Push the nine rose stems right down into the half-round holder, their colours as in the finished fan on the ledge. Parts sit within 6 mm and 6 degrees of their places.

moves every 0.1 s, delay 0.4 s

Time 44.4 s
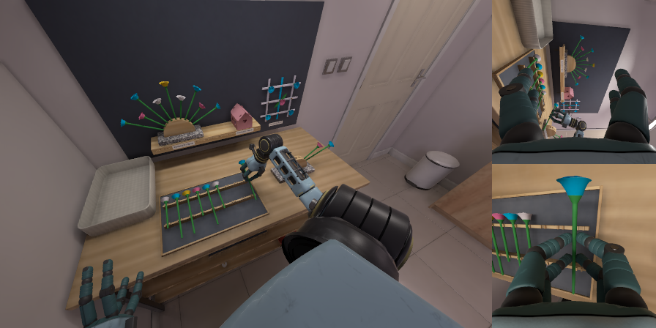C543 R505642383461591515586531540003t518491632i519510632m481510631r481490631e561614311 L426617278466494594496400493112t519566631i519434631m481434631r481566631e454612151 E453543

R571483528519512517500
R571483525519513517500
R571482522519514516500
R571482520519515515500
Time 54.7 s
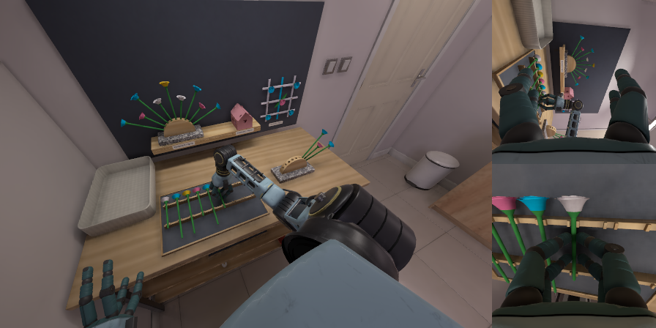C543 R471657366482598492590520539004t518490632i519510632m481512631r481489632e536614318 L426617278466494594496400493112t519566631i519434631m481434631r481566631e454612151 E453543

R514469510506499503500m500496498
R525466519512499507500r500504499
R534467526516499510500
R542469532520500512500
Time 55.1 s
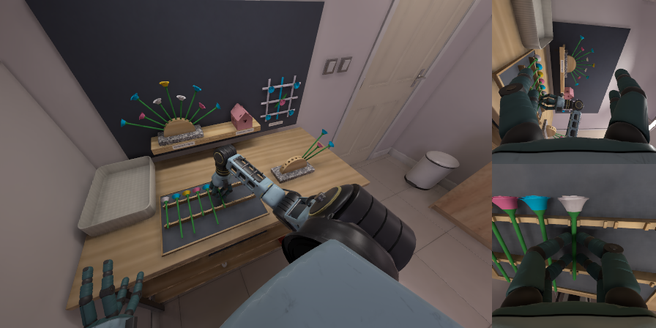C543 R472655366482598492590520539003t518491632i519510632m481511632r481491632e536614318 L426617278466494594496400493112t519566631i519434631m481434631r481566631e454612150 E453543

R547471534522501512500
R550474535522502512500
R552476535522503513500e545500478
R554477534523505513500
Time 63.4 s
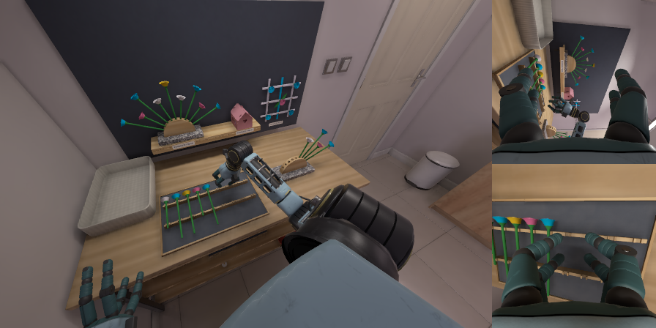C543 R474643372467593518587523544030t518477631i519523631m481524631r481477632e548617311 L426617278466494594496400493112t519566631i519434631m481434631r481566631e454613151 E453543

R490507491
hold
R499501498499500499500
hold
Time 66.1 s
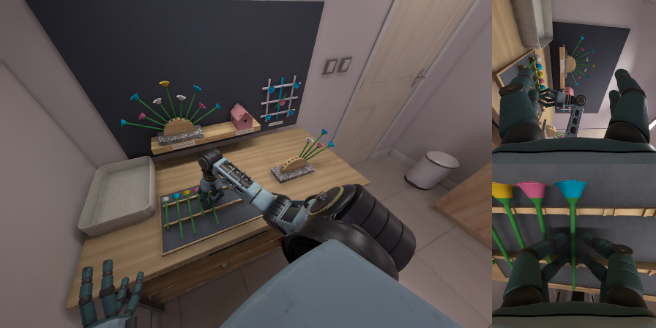C543 R462655358487599494591514539019t518483631i519518631m481517631r481484631e528615315 L426617278466494594496400493112t519566631i519434631m481434631r481566631e454612151 E453543

R501492499t500504500i500496500m500495500r500501500
R501484500t500504500i500496500m500500499
R504477501500497502500t501500500i500499500m500497499r500503499
R508473503500493504500t500501499i500498499m500495498r500507498
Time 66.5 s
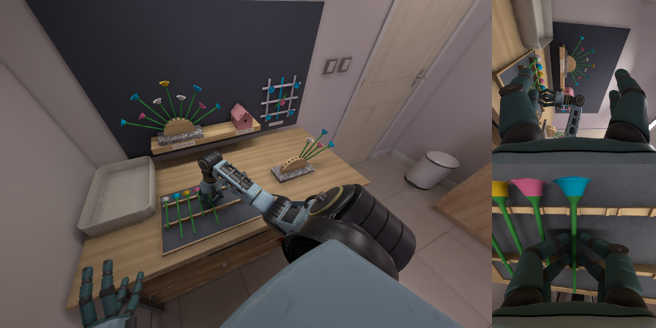C543 R462657358487599494591514539009t518488631i519513631m481511631r481489631e529616314 L426617278466494594496400493112t519566631i519434631m481434631r481566631e454612151 E453543

R513473506501488508500i500497498e517496509
R517474508502483511500r500505498
R521477510503480513500i500498499
R524478511504479514500
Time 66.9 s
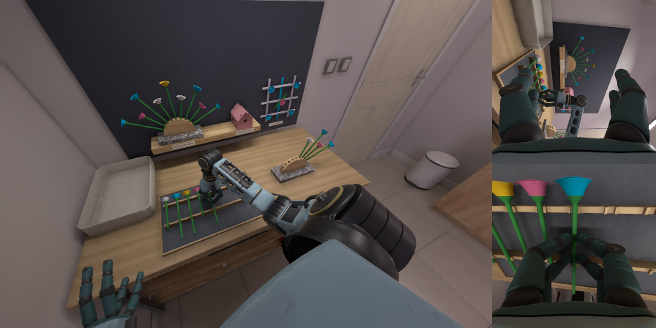C543 R463653358487599494591514539004t518490631i519511631m481511632r481490632e529615315 L426617278466494594496400493112t519566631i519434631m481434631r481566631e454612151 E453543

R526480511506479515500
R528480511507480516500
R531481511510481516500
R533482512511482516500
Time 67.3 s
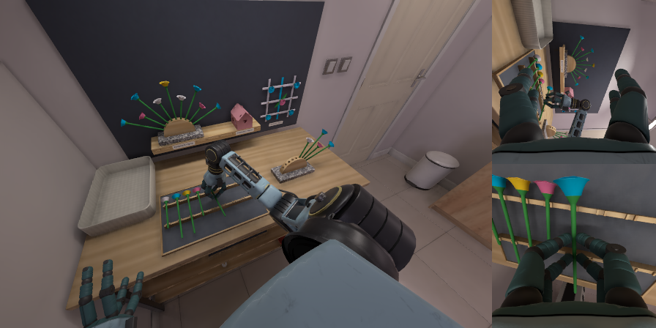C543 R466646360478597493582522552004t518490631i519510630m481510632r481491632e535615317 L426617278466494594496400493112t519566631i519434631m481434631r481566631e454612151 E453543

R535482512514484515500
R537483512516485515500
R538484511518487514500
R539485511520489513500
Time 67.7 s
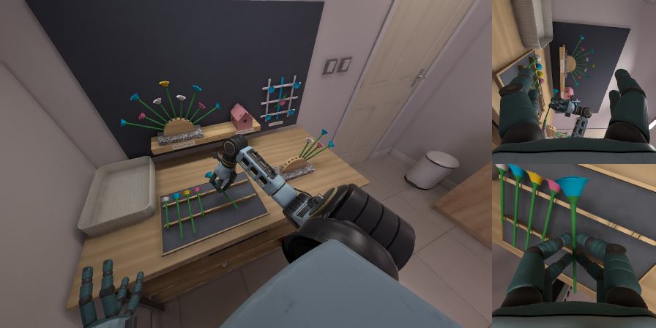C543 R474640364464593494565530570004t518490631i519510630m481510632r481491631e545614317 L426617278466494594496400493112t519566631i519434631m481434631r481566631e454612151 E453543

R539485510522491511500
R539486510524493510500
R538487509525494508500
R537489509526496506500
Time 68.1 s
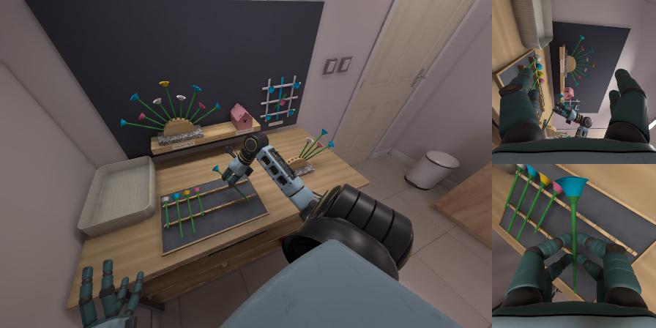C543 R484634368450587501548527584004t518490631i519510630m481510632r481491631e557615312 L426617278466494594496400493112t519566631i519434631m481434631r481566631e454612151 E453543

R536490509526497504500
R535492508526498502500
R533493508526499501500
R532495509527500499500r500503499
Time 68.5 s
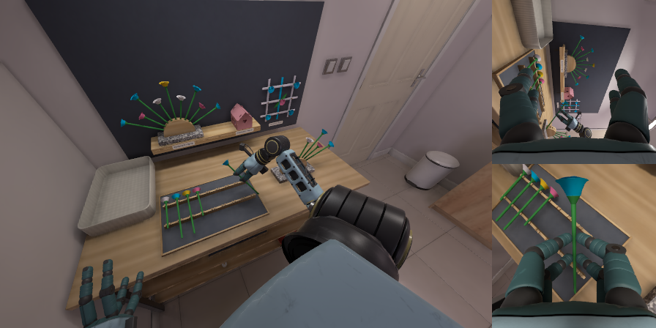C543 R496630371439578515538511592004t518490631i519510630m481510632r481491631e566616302 L426617278466494594496400493112t519566631i519434631m481434631r481566631e454613151 E453543

R530497509527501498500
R529499510527501496500
R527501510527501495500
R525503511526501494500
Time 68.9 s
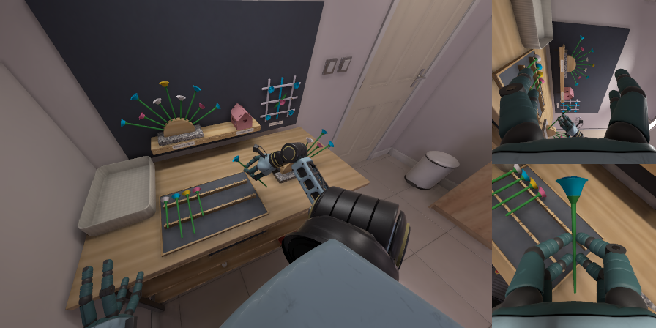C543 R506627375436569533535487593004t518490631i519510630m481510632r481491631e571616291 L426617278466494594496400493112t519566631i519434631m481434631r481566631e454613151 E453543

R521507513526501493500
R517510514526502492500
R512514515526502491500
R507515514525502491500
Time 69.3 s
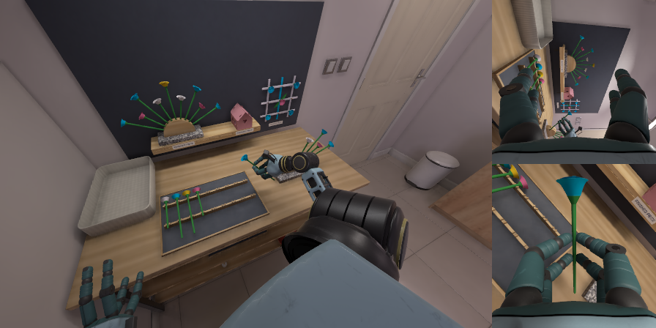C543 R515626379438559552534461585004t518490631i519510630m481510632r481491631e572617281 L426617278466494594496400493112t519566631i519434631m481434631r481566631e454613151 E453543

R503517513525502490500
R500517513523502490500
R497518512517502492500
R496516511511501495500
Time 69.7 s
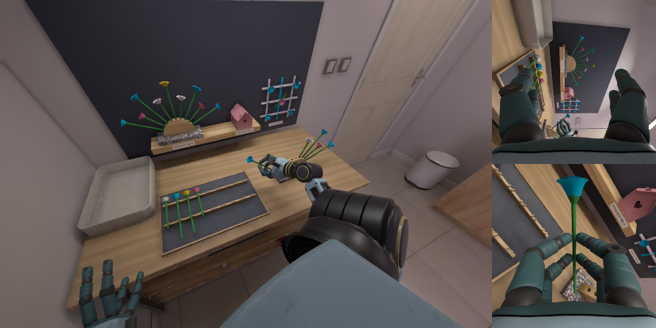C543 R521629383442547567531437571004t518490631i519510630m481510632r481491631e571617274 L426617278466494594496400493112t519566631i519434631m481434631r481566631e454613151 E453543

R496512508
hold
hold
hold
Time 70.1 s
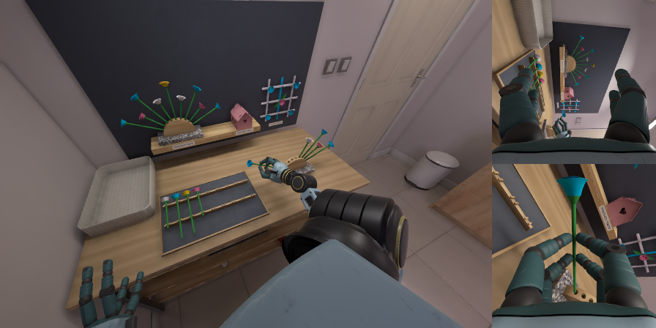C543 R522634388448535578525419553004t518490631i519510630m481510632r481491631e569618271 L426617278466494594496400493112t519566631i519434631m481434631r481566631e454613151 E453543

hold
hold
hold
R504501502
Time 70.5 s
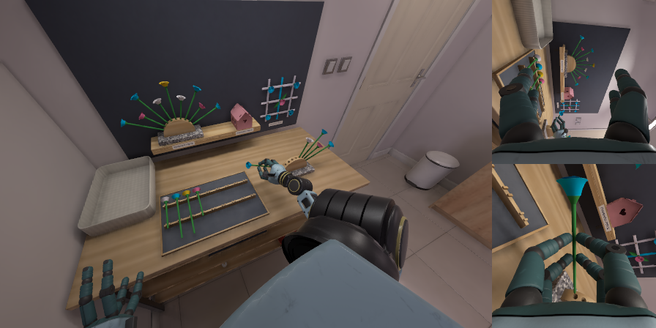C543 R521637390448532580524416549004t518490631i519510630m481510632r481491631e569618272 L426617278466494594496400493112t519566631i519434631m481434631r481566631e454613151 E453543

R509503505
R514505506
R516507507
R519510508500500499500
R520513508501500498500
R520513508501501497500e509495507
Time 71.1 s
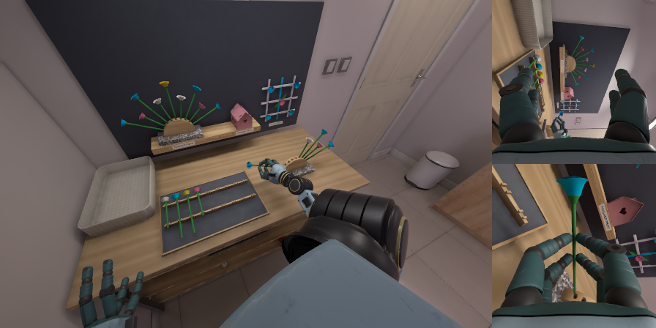C543 R522637391448532579524416549004t518490631i519510630m481510632r481491631e570618273 L426617278466494594496400493112t519566631i519434631m481434631r481566631e454613151 E453543

R518512506501501496500e506496505
R513508504e503498503
R508505502501500498500e502499502
hold
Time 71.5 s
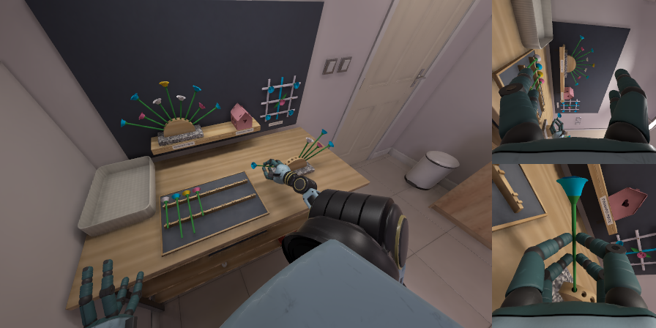C543 R527640393449532580523416549004t518490631i519510630m481510632r481491631e574616275 L426617278466494594496400493112t519566631i519434631m481434631r481566631e454613151 E453543

hold
hold
Rr500504498
R500500500i500499500m500497499r500503499
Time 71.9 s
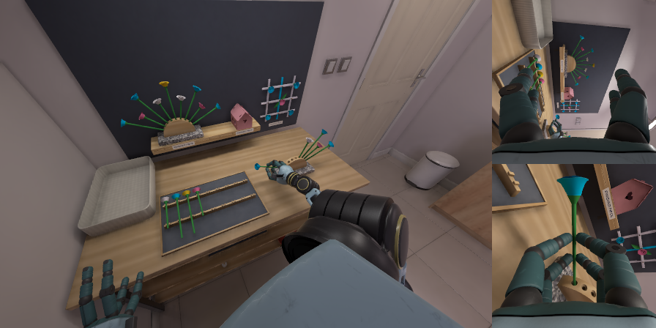C543 R531643395450533580521415548004t518490631i519510630m481510631r481491631e575615277 L426617278466494594496400493112t519566631i519434631m481434631r481566631e454612151 E453543

R499500499m500499500r500501500
R498499499t500499500i500501500m500501500r500499500
Rt500496500i500503500m500503500r500497500
Rt500494500i500506500m500505500r500495500
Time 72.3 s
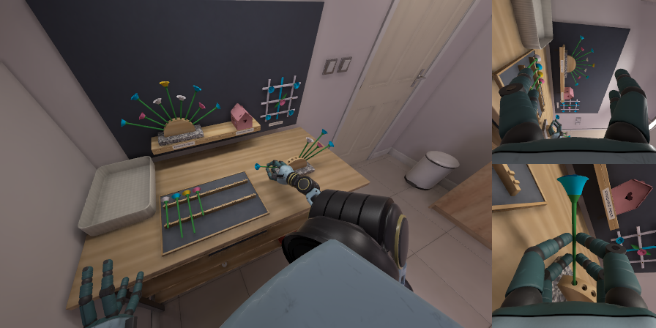C543 R531643395450533580521415548004t518490630i519510630m481509631r481491631e576615277 L426617278466494594496400493112t519566631i519434631m481434631r481566631e454613151 E453543

Rt500488500i500512500m500514499r500486499
R500499498m500512499
R503497493r500491499
R506495488499501501500m500503500r500496500
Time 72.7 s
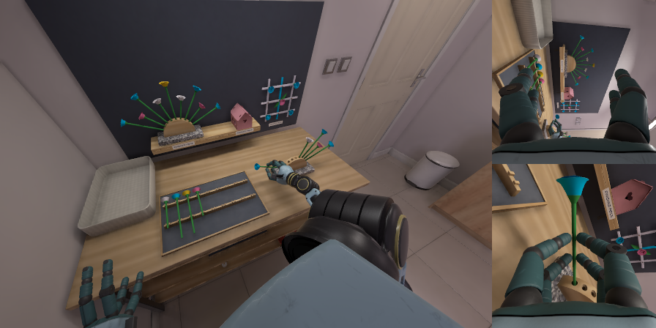C543 R531643395450533580521415548007t518488631i519512631m481511632r481489632e575615277 L426617278466494594496400493112t519566631i519434631m481434631r481566631e454613151 E453543

R508493480495503505500r500499500
R508491474491505510500
R504492469487507513500
R498493467486508515500
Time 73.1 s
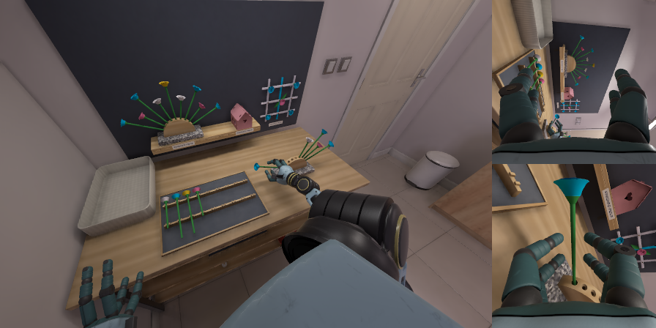C543 R531643394450533580521415548028t518478631i519522631m481523631r481477631e575615276 L426617278466494594496400493112t519566631i519434631m481434631r481566631e454613151 E453543

R490496469485508514500
R482499472484507514500
R474502476483507513500
R469503480482507513500
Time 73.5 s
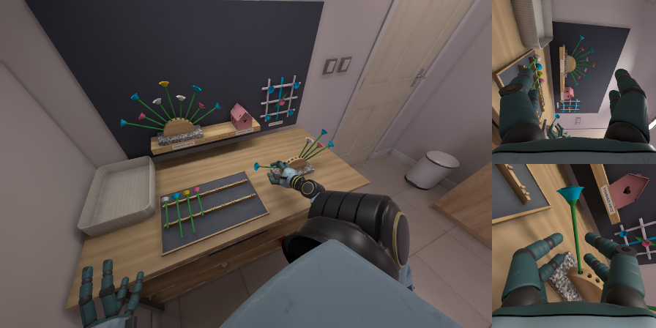C543 R533640387451536580531422554030t518477631i519523631m481523631r481477631e575614269 L426617278466494594496400493112t519566631i519434631m481434631r481566631e454613151 E453543

R464504483481507513500
R460505485479507512500
R457505486478507511500
R455506488476507510500
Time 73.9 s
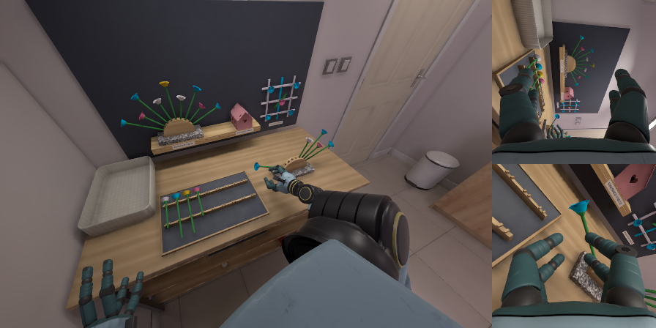C543 R528640378451542577546437563030t518477631i519523631m481523631r481477631e570616261 L426617278466494594496400493112t519566631i519434631m481434631r481566631e454613151 E453543

R452505489475506509500
R451505490474506508500
R449504491473506506500
R448503491473507505500
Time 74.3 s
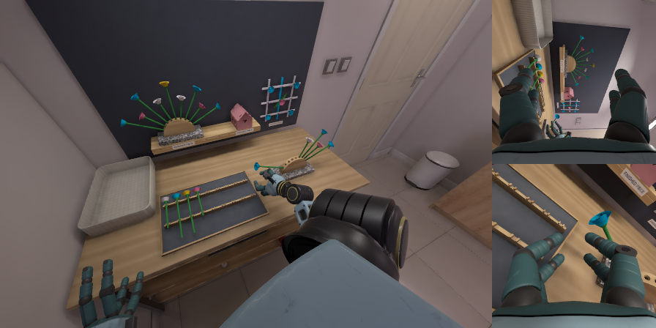C543 R516642373451551570557458570030t518477631i519523631m481523631r481477631e558620259 L426617278466494594496400493112t519566631i519434631m481434631r481566631e454613151 E453543

R448502491473507503500
R448501491473507501500
R449501491473507499500
R449500491473507497500
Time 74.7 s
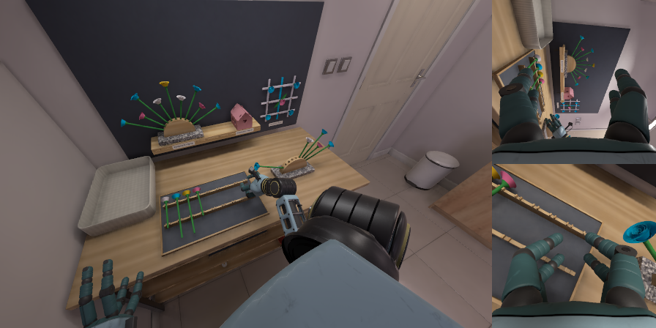C543 R501644370451565558565483574030t518477631i519523631m481523631r481477631e546624264 L426617278466494594496400493112t519566631i519434631m481434631r481566631e454613151 E453543

R450499491473508495500
R450498491474508494500
R452497490474509492500
R453497490475509491500
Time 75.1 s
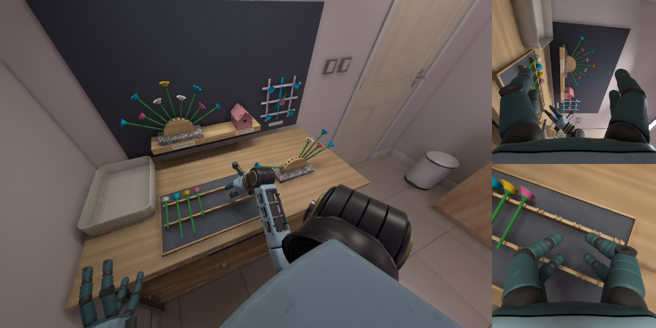C543 R486646367453578541570504571030t518477631i519523631m481523631r481477631e533626273 L426617278466494594496400493112t519566631i519434631m481434631r481566631e454613151 E453543

R454497489476510490500
R455497488477510489500
R459500488479511488500
R463502488481511488500
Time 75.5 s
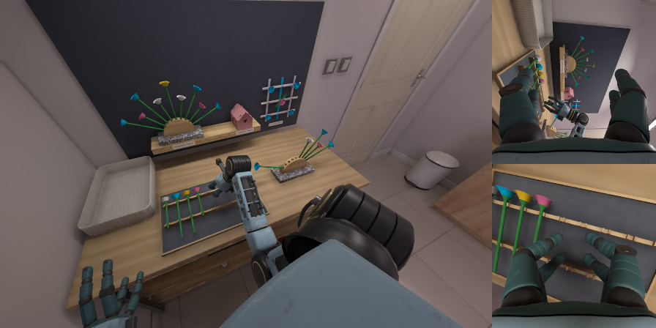C543 R471646364462590521577518561030t518477631i519523631m481523631r481477631e519624283 L426617278466494594496400493112t519566631i519434631m481434631r481566631e454613151 E453543

R473505490485509490500
R483506493490507493500
R492505496494504496500
R497503498
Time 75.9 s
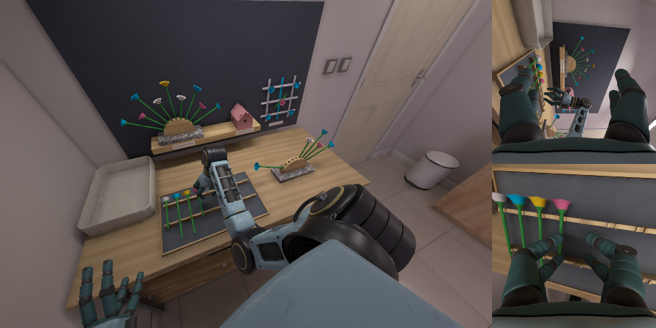C543 R458646360474597502585522547030t518477631i519523631m481523631r481477631e506617293 L426617278466494594496400493112t519566631i519434631m481434631r481566631e455612151 E453543

hold
hold
hold
hold
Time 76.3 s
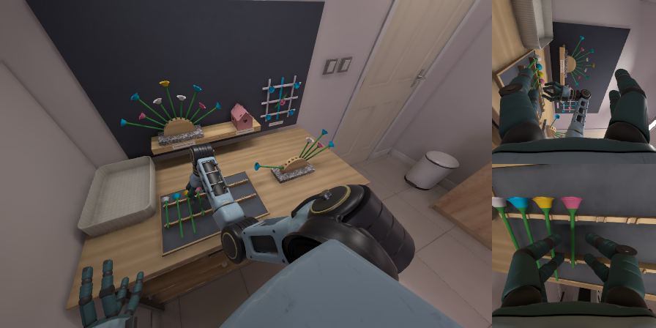C543 R452648358482598493590520539030t518477631i519523631m481523631r481477631e500612297 L426617278466494594496400493112t519566631i519434631m481434631r481566631e455612151 E453543

hold
R498509498t500504500i500496500m500495500r500505500
R496517497
R495523496i500496500m500495500
R496522497t500504500i500496500m500495500r500505500
R498517498i500496500m500495500r500505500
R499511499t500504500i500496500m500495500
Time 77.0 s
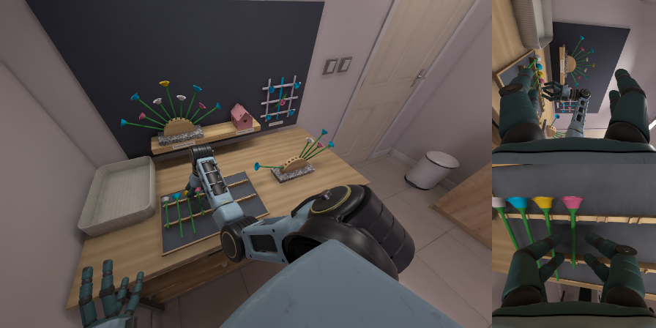C543 R452649358482598492590520538028t518478631i519523631m481523631r481477631e499611297 L426617278466494594496400493112t519566631i519434631m481434631r481566631e454612151 E453543

Rt500504500i500496500m500495500r500505500
Ri500496500m500495500r500505500
Rt500504500i500496500m500495500r500505500
R501499499t500504500i500496500m500495500r500505500
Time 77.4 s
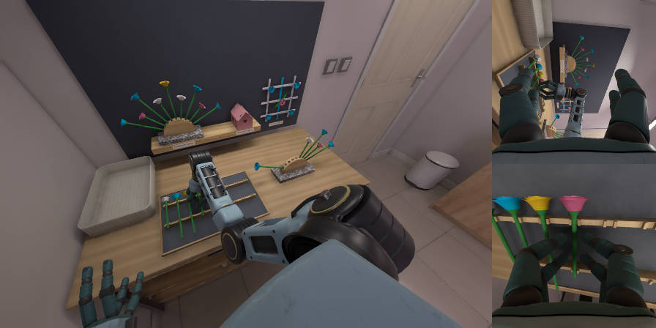C543 R450655357482598492590520538018t518483631i519518631m481516631r481483631e500612297 L426617278466494594496400493112t519566631i519434631m481434631r481566631e455612151 E453543

R501492499i500496500m500494499r500505500
R502484500t500504501i500496501m500500499r500499500
R508478502502497502500t500499500i500498500m500500499r500499499
R516476505504495504500t500501499i500498499m500495498r500505498
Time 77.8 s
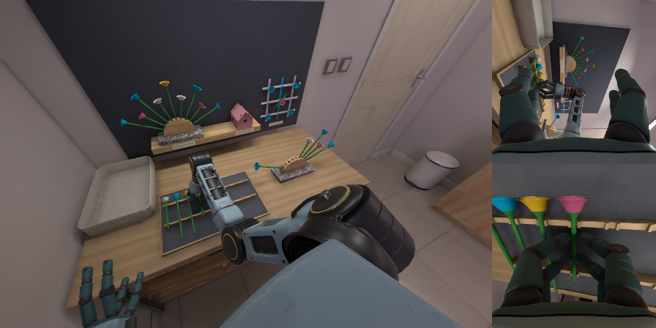C543 R450657357482598492590520538010t518487631i519513631m481511631r481489631e500612297 L426617278466494594496400493112t519566631i519434631m481434631r481566631e454612151 E453543

R525479508508491508500r500506498
R532482510511487511500t500503499i500498499m500494499
R537486510514485513500i500497499
R541487511516484513500r500504499
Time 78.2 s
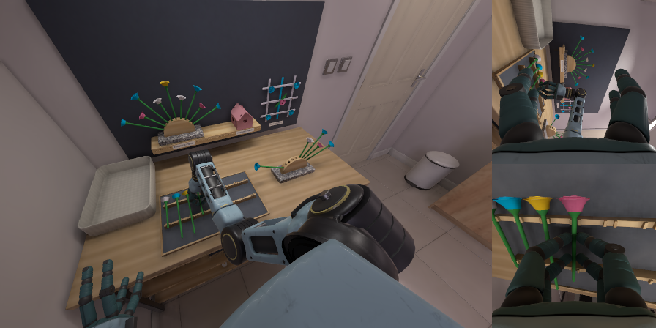C543 R450653357482598492590520539005t518490632i519511632m481511631r481489631e500612296 L426617278466494594496400493112t519566631i519434631m481434631r481566631e454612151 E453543

R543488511517484514500
R545488511518485514500r500505499
R546488510519486514500
R548488510520487513500
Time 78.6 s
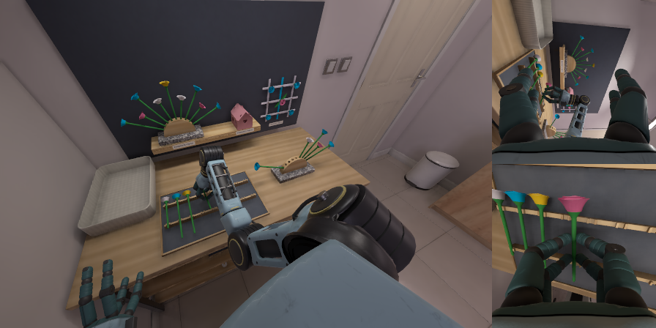C543 R458648360472596499583524550004t518490631i519510631m481509632r481490631e505616294 L426617278466494594496400493112t519566631i519434631m481434631r481566631e454612151 E453543

R549488510521487513500
R551487511521488513500
R552486511522490512500
R554485511523491511500
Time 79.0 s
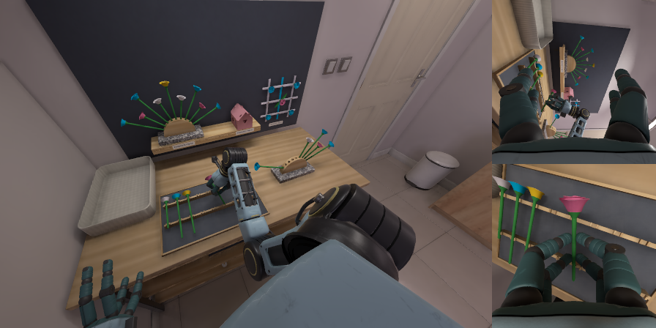C543 R471644364458590511570525567003t518490631i519510631m481509632r481490632e515622289 L426617278466494594496400493112t519566631i519434631m481434631r481566631e454612151 E453543

R555484511524492510500
R557483511525493509500
R558483512526495508500
R558482512526496507500
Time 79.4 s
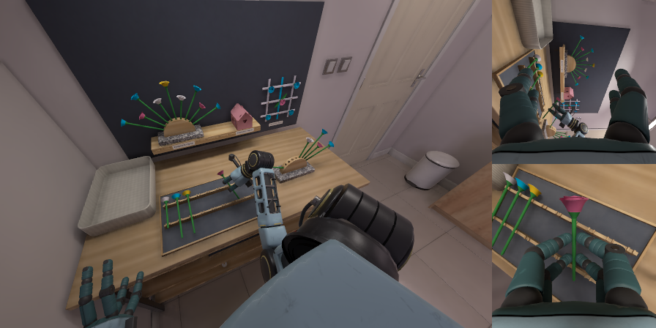C543 R485640367444579523557517580003t518490631i519510631m481509632r481490632e525625284 L426617278466494594496400493112t519566631i519434631m481434631r481566631e454613151 E453543

R558482513526497505500
R558482514527498503500
R557482515527499500500
R556483517527500498500
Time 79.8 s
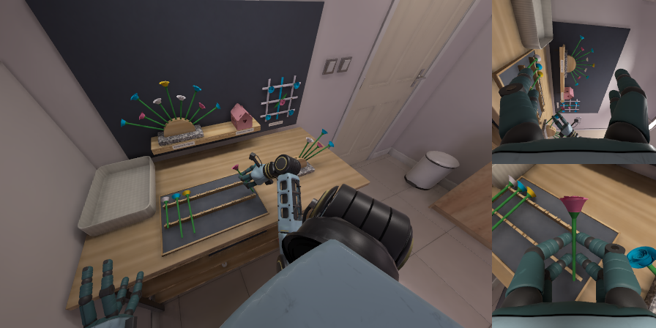C543 R502635371434565537550502587003t518491631i519510631m481509632r481491632e534626280 L426617278466494594496400493112t519566631i519434631m481434631r481566631e454613151 E453543

R554484520526501495500
R551488524526502494500
R542494529524502492500
R531501533523502491500
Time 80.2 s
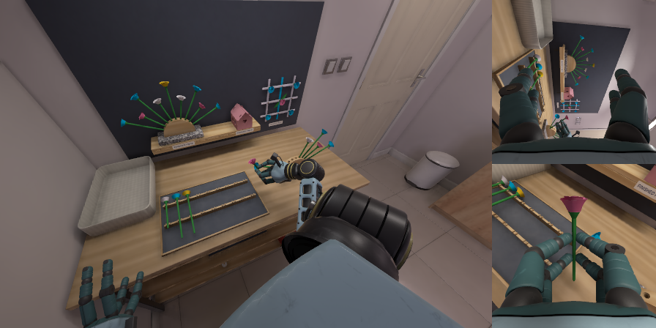C543 R519629376430550550547480586003t518491631i519510631m481509632r481491632e542626278 L426617278466494594496400493112t519566631i519434631m481434631r481566631e454613151 E453543

R516510535521502489500
R503516533519503489500
R494519528514502491500
R490517522509502494500
